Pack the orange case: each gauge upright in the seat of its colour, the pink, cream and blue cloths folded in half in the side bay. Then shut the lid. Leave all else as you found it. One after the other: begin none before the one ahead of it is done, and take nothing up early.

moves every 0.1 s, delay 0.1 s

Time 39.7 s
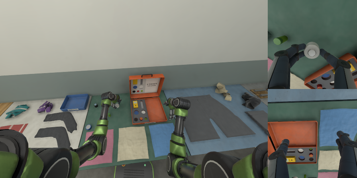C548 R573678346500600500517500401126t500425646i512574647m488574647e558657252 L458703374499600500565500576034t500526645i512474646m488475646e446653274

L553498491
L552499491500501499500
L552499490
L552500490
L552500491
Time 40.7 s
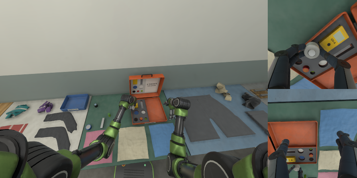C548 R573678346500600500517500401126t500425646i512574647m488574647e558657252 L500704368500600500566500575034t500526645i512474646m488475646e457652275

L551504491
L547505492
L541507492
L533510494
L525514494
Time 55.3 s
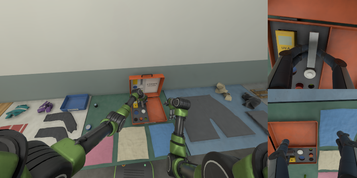C548 R573678346500600500517500401126t500425646i512574647m488574647e557657251 L522711387499599512599500510016t500517645i512484646m488484646e471632302

L499503499
L499502499
L499502499
L499501499
L499500499
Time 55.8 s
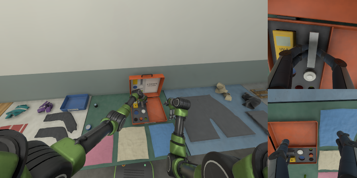C548 R573678345500600500517500401126t500425646i512574647m488574647e557657251 L521714387499599512599500510016t500517645i512484646m488484646e471631303

L499500498
L499499498
hold
hold
L499500498t500492498i500508497m500507498
Lt500499500i500501500m500501500
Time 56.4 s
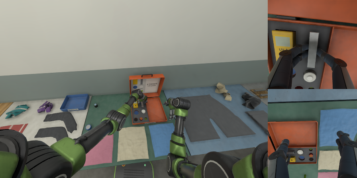C548 R573678346500600500517500401126t500425646i512574647m488574647e557657252 L521714387499599512599500510016t500518645i512484646m488484646e471631304

Lt500501500i500499500m500499500
Lt500502499i500497500m500497500
Lt500503499i500496499m500496500
L499500499t500504500i500495500m500494501
Lt500504500i500495500m500492501
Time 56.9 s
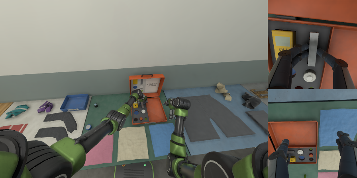C548 R573678346500600500517500401126t500425646i512574647m488574647e557657252 L522714388499599512599500510022t500521645i512481646m488483645e471631304

Lm500491502
Lm500492502
Lm500493502
Lm500493502
hold
hold
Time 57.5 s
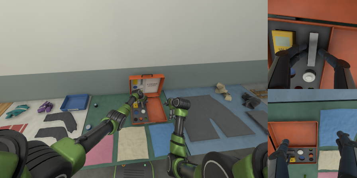C548 R573678346500600500517500401126t500425646i512574647m488574647e557657252 L522714388499599512599500510031t500525645i512476646m488476646e471630304

L498495498t500509500i500491500m500485501
L498488498t500517500i500483500m500474500
L497478495500499499500m500473499
L495470491t500510500m500491499
L487468479500497499500m500501499
L478470469499496499500m500507500
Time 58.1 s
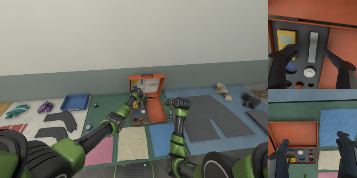C548 R573678346500600500517500401126t500425646i512574647m488574647e557657251 L521708386499599512599499511068t500541645i512461646m488452646e469636298

L468477462498494499500m500505500
L461483460498493499500
L456489462497493500500m500502500
L452492465497493500500
L450494468497493500500
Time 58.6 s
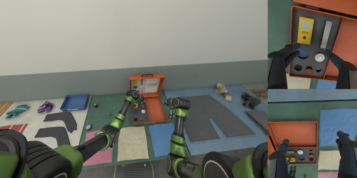C548 R573678346500600500517500401126t500425646i512574647m488574647e558657252 L510700374500599510598498518066t500542645i512460646m488458646e461647284

L448495470497493499500
L447496472497493499500
L446496473497493500500
L446497475497493500500
L446497476497493500500
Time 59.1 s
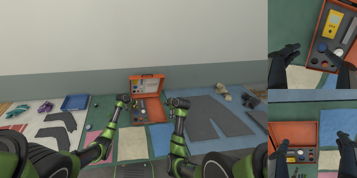C548 R573678346500600500517500401126t500425646i512574647m488574647e558657252 L488698361500600506596498528065t500542645i512460646m488459646e450655268

L445498477497493500500
L445498477497493500500
L445498477497492500500
L445498477498493500500
L445498478498493500500
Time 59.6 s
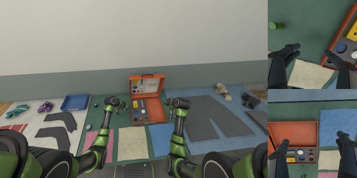C548 R573678346500600500517500401126t500425646i512574647m488574647e558657252 L466697352500600502592499538065t500542645i512460646m488459646e445657258

L445499478498493500500
L445499478498493500500
L445500477499493501500
L445500477500493501500
L445500476500493501500
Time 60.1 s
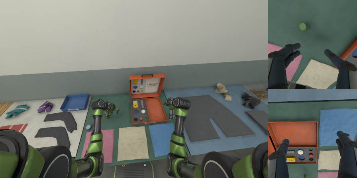C548 R573678346500600500517500401126t500425646i512574647m488574647e558657252 L447697345501600501589499546065t500542645i512460646m488459646e443658252

L445501477500493500500
L445502477499493500500
L445503478499493500500
L445503479500493501500
L445505478500493501500
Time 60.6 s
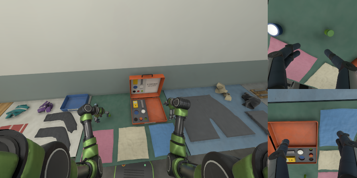C548 R573678346500600500517500401126t500425646i512574647m488574647e558657252 L425698336501600501584499554065t500542645i512460646m488459646e443658248

L445506479500493501500
L445507479500493501500
L446509480500494501500
L451511482500494501500
L457515485499495501500
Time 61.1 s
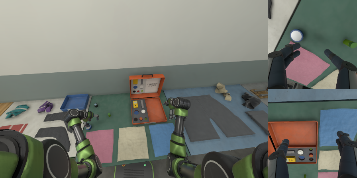C548 R573678346500600500517500401126t500425646i512574647m488574647e558657252 L402701327501600501578499562065t500542645i512460646m488459646e440658249

L467518489
L476521492500498500500
L484519495500498500500
L490516496
L495510498
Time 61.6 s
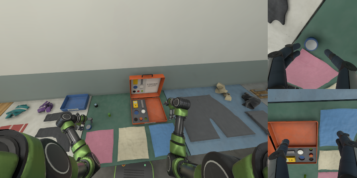C548 R573678346500600500517500401126t500425646i512574647m488574647e558657252 L390708324501600501575499566065t500542645i512460646m488459646e437658251

hold
hold
L500500499
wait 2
L501502499
L501505499
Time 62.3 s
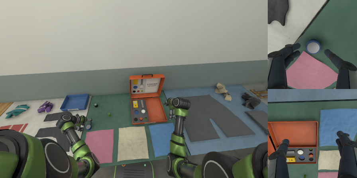C548 R573678346500600500517500401126t500425646i512574647m488574647e558657252 L389710323500600500575499566065t500542645i512460646m488459646e437658251

L502510500
L502514500500501501500
L503515500
L503514499
L502511499
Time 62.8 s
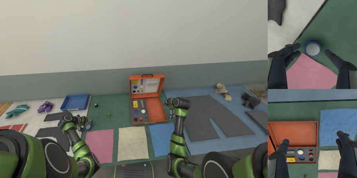C548 R573678346500600500517500401126t500425646i512574647m488574647e558657252 L390714324500600500575500566065t500542645i512460646m488459646e437658251

L502508499
hold
hold
hold
L500500499
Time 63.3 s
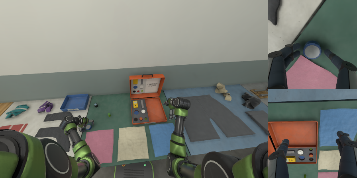C548 R573678346500600500517500401126t500425646i512574647m488574647e558657252 L390718324500600500576500565065t500542645i512460646m488459646e438658251

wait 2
Lt500491500i500509500m500509500
Lt500488500i500512500m500512500
Lt500488500i500512500m500512500
Lt500499500i500501500m500501500
Lt500497500i500502500m500502500
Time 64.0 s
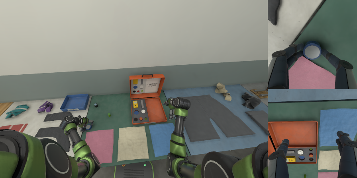C548 R573678346500600500517500401126t500425646i512574647m488574647e558657252 L390718324500600500576500565047t500533645i512469646m488469646e438658251

Lt500492498i500505499m500504499
Lt500488497i500508498m500508498
Li500508498
Lt500488497i500510498m500509498
Lt500489498m500509499
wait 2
L501493499
L502486500
L505477501
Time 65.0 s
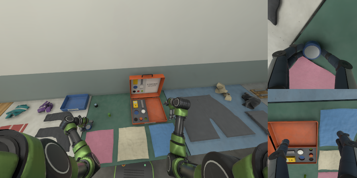C548 R573678346500600500517500401126t500425646i512574647m488574647e558657252 L390717324500600500576500565043t500530645i512470646m488470646e438658251

L511470503
L522467506
L533468510
L544475513
L551484515
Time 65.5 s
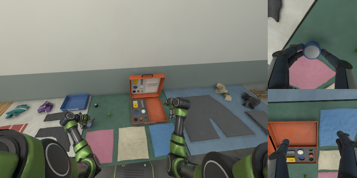C548 R573678346500600500517500401126t500425646i512574647m488574647e558657252 L399705327499600500576500566042t500530645i512470646m488470646e441658249

L554491516
L555494517
L555495517
L556496517
L556497518
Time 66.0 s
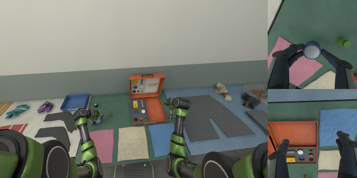C548 R573678346500600500517500401126t500425646i512574647m488574647e558657252 L420703334499600500576501566043t500530645i512470646m488470647e444658245

L556498517
L555498517
L556498517
L555498517
L556499517
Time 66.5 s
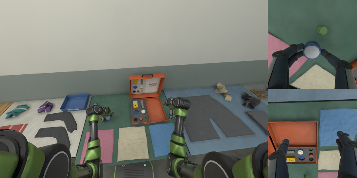C548 R573678346500600500517500401126t500425646i512574647m488574647e558657252 L440703341499600500576501566042t500530645i512470646m488470647e444658245

L555499517
L556499518
L555499517
L555499517
L555500517
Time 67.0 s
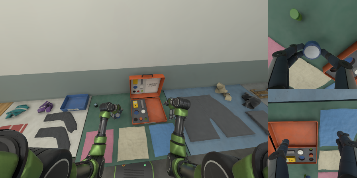C548 R573678346500600500517500401126t500425646i512574647m488574647e558657252 L462703348499600500576501566042t500530645i512470646m488470647e445658250

L556500517
L556501517
L556501517
L555502517
L554503517
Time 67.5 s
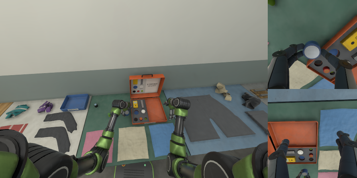C548 R573678346500600500517500401126t500425646i512574647m488574647e558657252 L486704356499600500576501566042t500530645i512470646m488470647e449656261

L550504515
L545505514
L536509511
L527513508
L518515504
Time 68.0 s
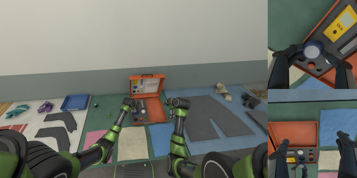C548 R573678346500600500517500401126t500425646i512574647m488574647e558657252 L501706361499600500576501565042t500530645i512470646m488470647e455654269

L512513503
L506509501
hold
hold
hold
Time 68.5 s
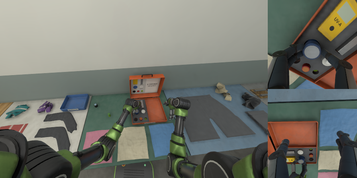C548 R573678346500600500517500401126t500425646i512574647m488574647e558657252 L506711362499600500576500566042t500530645i512470646m488470647e457653272

hold
L499499499
L499501499
L499503499
L499504499
L499504499
L499504499
L499504499
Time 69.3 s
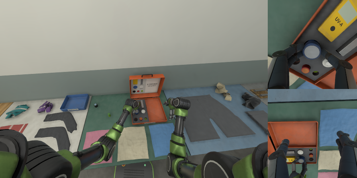C548 R573678346500600500517500401126t500425646i512574647m488574647e558657252 L505713362499600500576500566042t500530645i512470646m488470647e457653272

L499503499
hold
hold
hold
L500500499t500492499i500507499m500507499
Lt500497500i500502500m500502500
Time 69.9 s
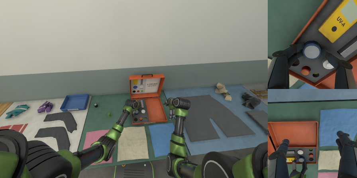C548 R573678346500600500517500401126t500425646i512574647m488574647e558657252 L505714362499600500576500566042t500530645i512470646m488470647e457653272

Lt500501500i500499500m500499500
Lt500502500i500498500m500498500
L499499499t500503500i500497500m500496500
Lt500503500i500497500m500496500
hold
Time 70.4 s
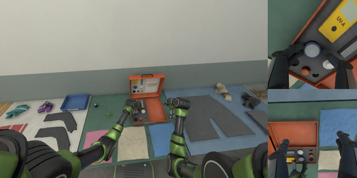C548 R573678346500600500517500401126t500425646i512574647m488574647e558657252 L505714362499600500576500565048t500533645i512468647m488468647e457653272

Li500498500
Lt500501500
Lt500501500
Li500499500
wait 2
L499494499
L499487499
L496478500
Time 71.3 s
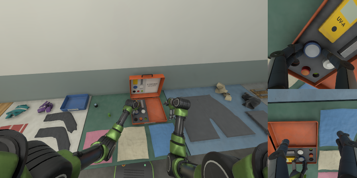C548 R573678346500600500517500401126t500425646i512574647m488574647e558657252 L505714362499600500576500565053t500536645i512465646m488465647e457653272

L492472501
L479470503
L466472506
L455477508
L449483510
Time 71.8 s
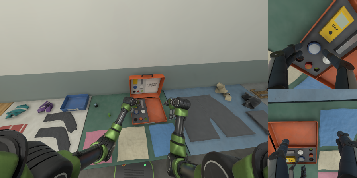C548 R573678346500600500517500401126t500425646i512574647m488574647e558657252 L500704364500600501576500566053t500536645i512465646m488465647e455653271

L446488510
L445491510500499500500
L444492510
L444494509
L444495509499499500500
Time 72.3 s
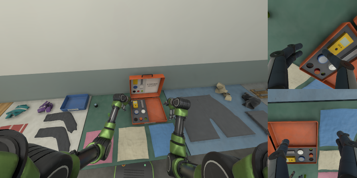C548 R573678346500600500517500401126t500425646i512574647m488574647e558657252 L478699368500600500575500566053t500536645i512465646m488465647e449654272

L444495509
L444495510500499500500
L444496509500499500500
L444497509500498500500
L444497509
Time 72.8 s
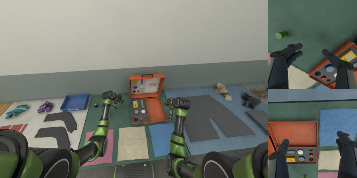C548 R573678346500600500517500401126t500425646i512574647m488574647e558657252 L456697372501600500574500567053t500536645i512465646m488465647e443653275

L445497510
L445498510
L445499510500499500500
L444500510
L444501509
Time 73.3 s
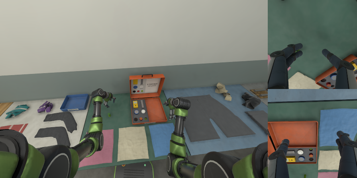C548 R573678346500600500517500401126t500425646i512574647m488574647e558657252 L434697376501600500573500568053t500536645i512465646m488465647e437650280

L444501509500499501500
L445502509
L445503509500499501500
L445504510
L446506510
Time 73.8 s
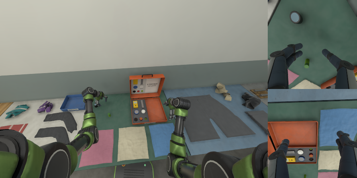C548 R573678346500600500517500401126t500425646i512574647m488574647e558657252 L412698380500600499572500569053t500536645i512465646m488465647e428645288

L450508509501499500500
L456511507
L466514505
L475516503
L483516502
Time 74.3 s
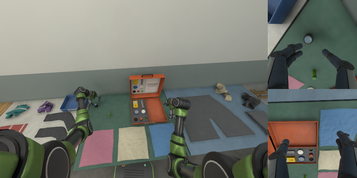C548 R573678346500600500517500401126t500425646i512574647m488574647e558657252 L395703383501600500572499570053t500536645i512465646m488465647e419639294

L489514501
L494509500500500501500
hold
hold
L501499499
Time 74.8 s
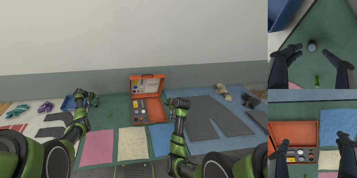C548 R573678346500600500517500401126t500425646i512574647m488574647e558657252 L391707384500600500572500570053t500536645i512465646m488465647e417637296

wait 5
L501499500
hold
hold
L501498499
hold
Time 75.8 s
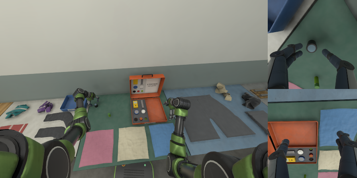C548 R573678346500600500517500401126t500425646i512574647m488574647e558657252 L391707384500600500572500570053t500536645i512465646m488465647e417637296

hold
L501501498
L501504498
L501509498
L501512497
L501512498
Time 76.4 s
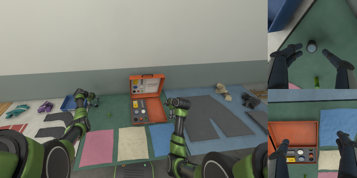C548 R573678346500600500517500401126t500425646i512574647m488574647e558657252 L391709384500600500572500570053t500536645i512465646m488465647e417637296

L501511498
L501508498
L501506498
hold
hold
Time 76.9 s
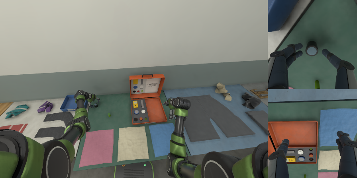C548 R573678346500600500517500401126t500425646i512574647m488574647e558657252 L391713384500600500572500570053t500536645i512465646m488465647e417637297

hold
hold
Lt500492500i500508500m500508500
Lt500488500i500512500m500512500
Lt500488500i500512500m500512500
Lt500492500
